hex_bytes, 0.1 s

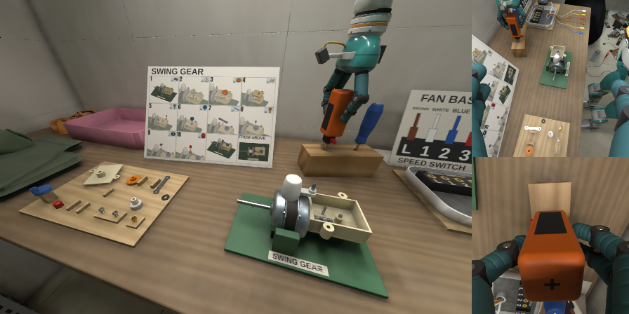R 249 111 382, 1 100 1, 1 -1 100, 43, tips 0 -31 145, 12 30 147, -12 30 147. L -199 -146 242, 82 57 -6, -9 3 -100, 126, tips 0 75 145, 12 -74 147, -12 -74 147. Base. Head 5 32. Camera 287, 0 53 85, 100 0 0

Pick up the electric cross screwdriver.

800800800800800800CBC8008797D68007AA7E28007AB7E2800800800800800800000800800800800800800800800800800800800800800
